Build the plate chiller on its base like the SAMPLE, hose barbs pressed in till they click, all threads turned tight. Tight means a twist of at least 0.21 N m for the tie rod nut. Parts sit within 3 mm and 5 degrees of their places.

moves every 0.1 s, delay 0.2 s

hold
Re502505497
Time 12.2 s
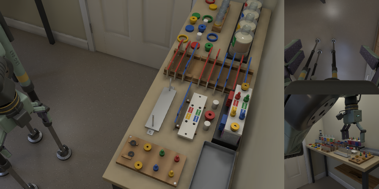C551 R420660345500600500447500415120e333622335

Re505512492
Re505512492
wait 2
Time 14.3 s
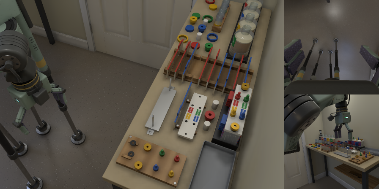C551 R428660363500600500443500418120e342626354

B498536491
B498538491
B497540491
B497542490
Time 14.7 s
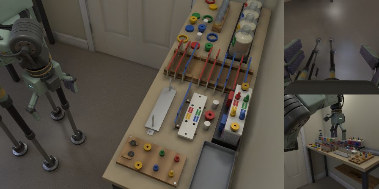C551 R434660374500600500441500419120e348626367

B497542490
B498543489
B498543489
B497545489
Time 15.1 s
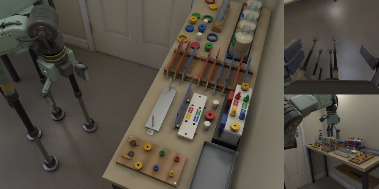C551 R440660386500600500439500421120e354626382

B497544490
B497544489
B498545489
B498546489
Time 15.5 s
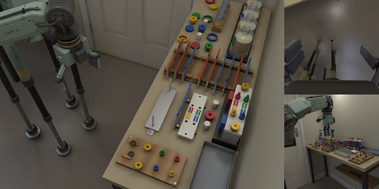C551 R448660400500600500436500423120e362626398

B497545489
B497545489
B497545489
B497544489
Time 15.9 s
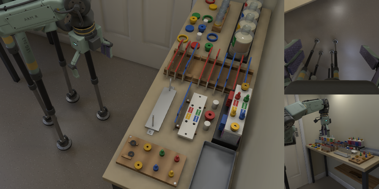C551 R457660413500600500433500425120e371626415

B497544490
B498543490
B498541490
B498541490
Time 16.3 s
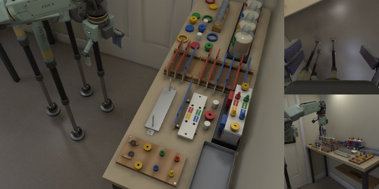C551 R465660426500600500431500428120e379626430

B497540491
B497538491
B498536491
B498535491
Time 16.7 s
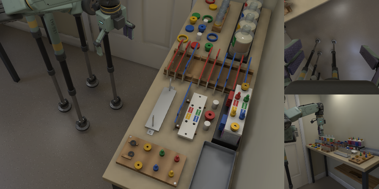C551 R474660437500600500429500430120e388626444

B498534492
B498531493
B498530493
B498528493
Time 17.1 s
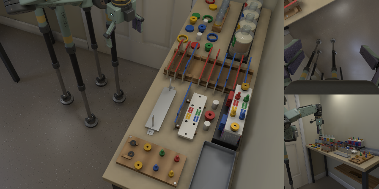C551 R481660447500600500427500432120e396626456

B499525494
B499523494
B499521494
B499519495
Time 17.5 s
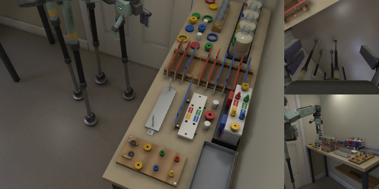C551 R488660455500600500426500433120e402626466

B499516496
B499514497
B499511498
B499509498
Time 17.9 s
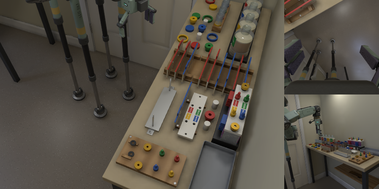C551 R492660460500600500425500434120e406626472

B499507498
hold
hold
hold
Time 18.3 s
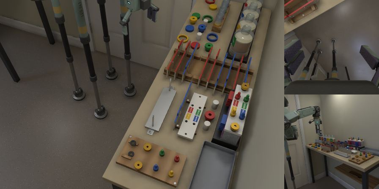C551 R494660462500600500424500435120e409626475

R506504490500505500460
R513508479500510500460
R518512470500514500460
R522514464500517500460e521493487
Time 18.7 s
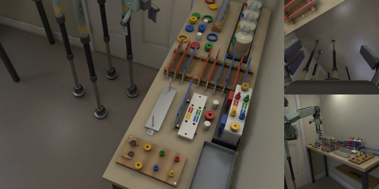C551 R495660461500600500422500437120e409625475

R523515462500518500460
R524516460499519500460
R523517460499520500460
R523517462499519499460e525501485
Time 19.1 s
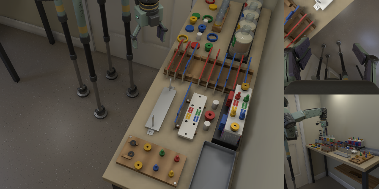C551 R504666446500600501410500457090e418623469

R524517461499519499460e527500486
R523517462499519500460
R523517462499519500467
R523518462499519499500
